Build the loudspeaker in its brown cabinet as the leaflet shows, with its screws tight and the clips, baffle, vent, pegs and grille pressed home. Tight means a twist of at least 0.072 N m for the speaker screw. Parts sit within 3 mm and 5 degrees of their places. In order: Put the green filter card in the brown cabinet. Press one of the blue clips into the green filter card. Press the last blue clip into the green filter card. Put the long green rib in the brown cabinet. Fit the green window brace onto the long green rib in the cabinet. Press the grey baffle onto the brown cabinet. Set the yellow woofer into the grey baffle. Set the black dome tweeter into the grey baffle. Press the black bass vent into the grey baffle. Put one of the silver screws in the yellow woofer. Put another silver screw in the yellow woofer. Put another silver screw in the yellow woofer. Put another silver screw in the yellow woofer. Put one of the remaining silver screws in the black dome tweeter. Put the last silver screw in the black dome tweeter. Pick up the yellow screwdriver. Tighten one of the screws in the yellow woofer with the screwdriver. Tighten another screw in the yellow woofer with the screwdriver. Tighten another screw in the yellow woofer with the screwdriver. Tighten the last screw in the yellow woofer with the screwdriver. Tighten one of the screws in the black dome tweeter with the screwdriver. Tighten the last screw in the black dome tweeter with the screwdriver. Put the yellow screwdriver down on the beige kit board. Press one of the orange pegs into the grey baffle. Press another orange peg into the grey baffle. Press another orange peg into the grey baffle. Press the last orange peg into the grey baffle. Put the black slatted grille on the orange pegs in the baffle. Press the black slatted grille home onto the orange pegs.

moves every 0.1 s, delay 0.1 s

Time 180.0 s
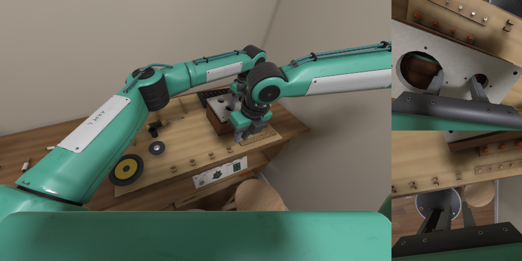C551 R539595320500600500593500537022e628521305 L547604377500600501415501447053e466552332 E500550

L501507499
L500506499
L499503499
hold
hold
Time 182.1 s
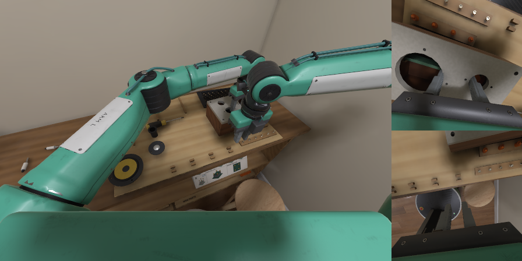C551 R539594319500600500593500537022e628521304 L548608377501600500414501448052e467554331 E500550

R498500498500500500534
R491501496500499500500 L499496499
R481503493501497501500 L499499499501500500518
R468505489502495501500 L498499499
R458507486502493501500e461493528 L498497499
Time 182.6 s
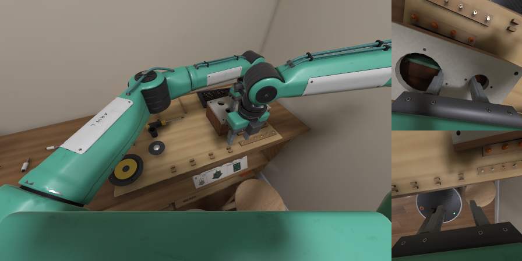C551 R537595319500600500593500537056e625520307 L548608377501600500414501448052e466554331 E500550

R451509485502492501500e452492531 L498492499
R449510484502492502500e449496530 L496484498
R449510483502492502500e447500528 L485481492499499500500
R450509483502492502500e446500524 L472484485499498499500
R449509483502492502500e444501520 L459492480499497499500
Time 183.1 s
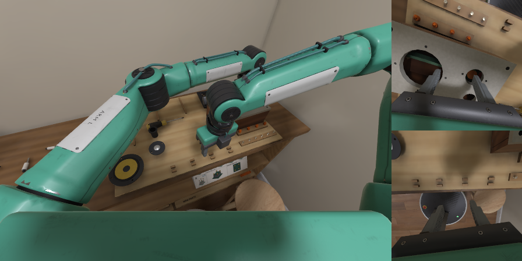C551 R512600311497600504586500551056e600517322 L546603376500600500415501448070e464552332 E500550

R449509483502492502500 L451498477499496499500
R449509484502492502500 L447502474498496499500
R450509484502492502500 L447503474498496499486e439507502
R450509484502492502500 L447503474498496499500e441504498
R450509483502492502500 L448502474498496499500
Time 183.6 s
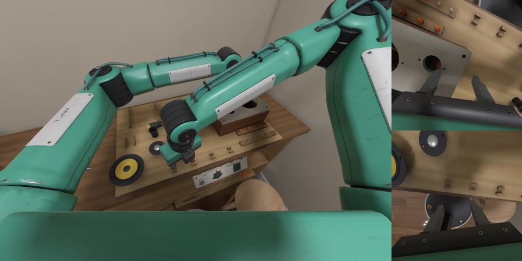C551 R486606303494600507578501563056e570519330 L523602364503600499418502443057e434553336 E500550

R450510483502492502500 L448503474497496499500
R450509483503492502500e447507497 L448504475498496500500
R452509484502492502500e450507494 L448506475498496500500
R455508485502492502500 L448506474498496499500
R466506488502494502500 L449506474498496499500
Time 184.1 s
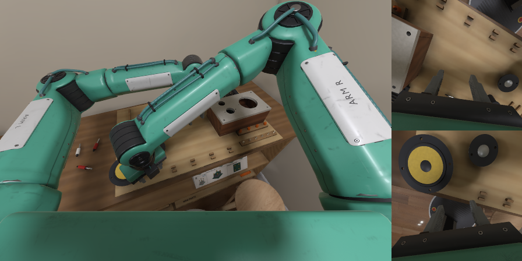C551 R463610295490599509569500572056e541522329 L499603352505600496422501437056e405555330 E500550

R477504491501496501500 L449506475498496499500e449506474
R490501496 L450506475498496499500e449504470
R498500498 L450506475498496499500e450505466
L450506474498496500500e452505463
L449506475498496500500e454503459
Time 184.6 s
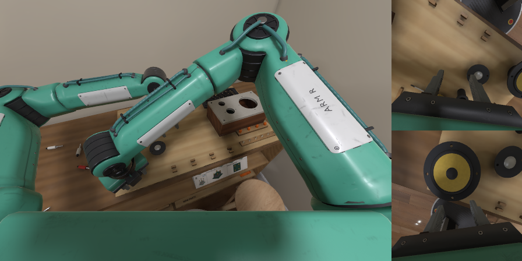C551 R449613291488599510563500578056e531525327 L470608338508599494428502431056e377559315 E500550

L449506475498496499500
L449506475498496499500
L450505475499496499500
L450505475499496499500
L451505475498496499500
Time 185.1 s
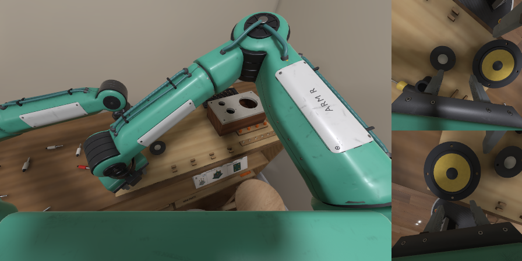C551 R449613291488599510563500577056e531525327 L443611324511599492433502426056e354560290 E500550

L453505476498496500500
L463504481499497500500
L475502487499498500500
R501499500 L488501493
hold
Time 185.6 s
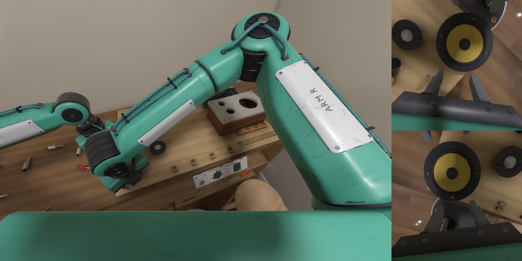C551 R450613291488599510563500577056e531525328 L422613314513599491438501422056e342559263 E500550

hold
hold
hold
hold
L502499499
R502499499 L503499499
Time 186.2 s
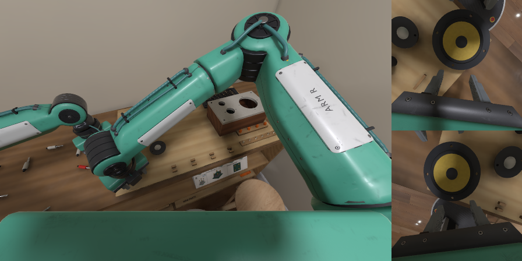C551 R449613291488599510563500577056e531525328 L421614313513599490438501422056e342559261 E500550

L503499499
hold
hold
R501506499 L501505499
R501512499501499501500 L501511500
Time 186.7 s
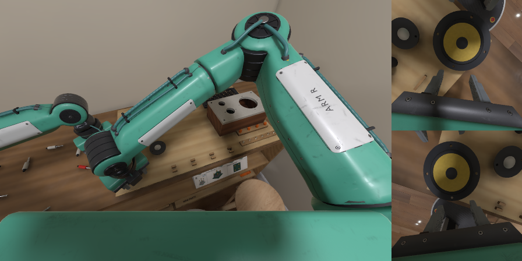C551 R450613291488599510563500577056e531525328 L421614313513599490438501422056e342559262 E500550

R501515499 L501514500
R501513499 L500512499
R501508499 L501507499
hold
L501499499
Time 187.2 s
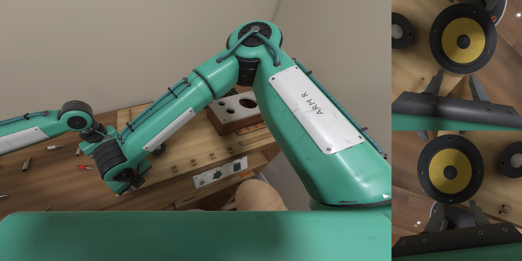C551 R450619291487599510563500578056e530528328 L421620313513599490438501422056e342561262 E500550

hold
hold
R498499502 L504499496
R495500504 L507499494
R494500505 L508499493
R495498504 L507498495e499496502
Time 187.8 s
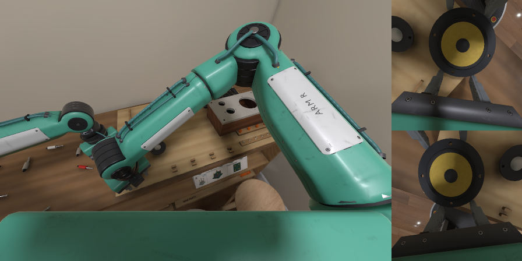C551 R448619292488599510563500578056e530529328 L422620312513599491438501422056e342561262 E500550

R495492504 L507492494
R496484505 L508485495
R500475507501499502500 L511477496499500498500
R505470511502497502500 L516472499499498498500
R515473518502495503500e529486504 L524475504499495498500
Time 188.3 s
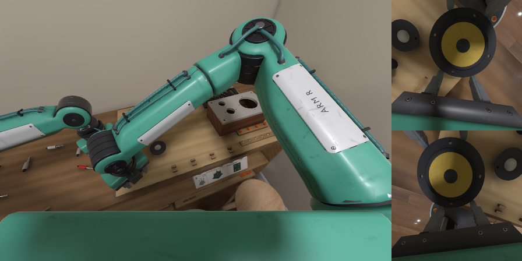C551 R450613293490599509562499578057e531527328 L424613313511599492439501421056e343559264 E500550

R524480524502493503500e540489507 L532482508498493498500
R531485530501491503500e548495509 L538487512498492498500
R534488532501490503500e552499508 L541490514498491497500
R535489532502490503500 L543492514499490497500
R535490531502490503500 L543492513499490497500
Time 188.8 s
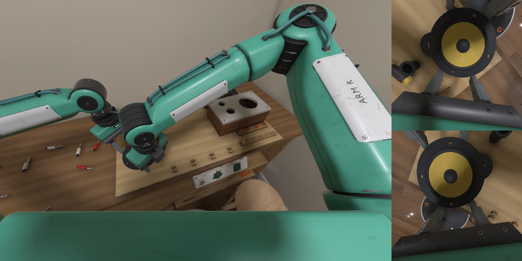C551 R466606305489599507550500587057e552523331 L437606321512599493451500413057e349558280 E500550

R535490531501490503500 L543492514499490497500
R535491532501490503500 L544492514499490497500e526496538
R534491532502490503500e551504495 L544492515499490497500
R534490531502490503500e549505493 L544491515499491497500
R533489530501490504500e548507491 L544491514500491497500
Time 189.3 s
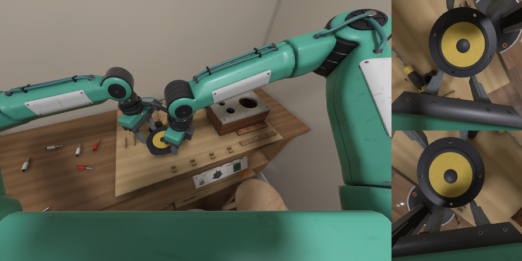C551 R487602320488599505533500594057e579524331 L455603331513599495468500405057e361556300 E500550

R533490530501490504500e547509489 L545491515500490497500
R533491531502490503500e542510488 L546491515500490496500
R533491530502490503500e541509486 L546491516500490496500
R533491530501490503500 L546491515500490496500
R532490529501490503500 L546490516500490496500
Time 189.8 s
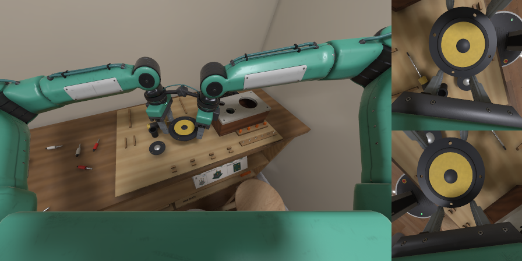C551 R507599335487599502515500599057e602528325 L474599340513599498486500401057e377553315 E500550

R532491529501490504500 L546490516500491497500
R531491529501490504500 L546491516500491497500
R531491528501490503500e523508487 L546491516501490496500
R531490528501490503500e519506488 L546491516501490496500
R530490527500490503500e516507490 L546490517501490496500
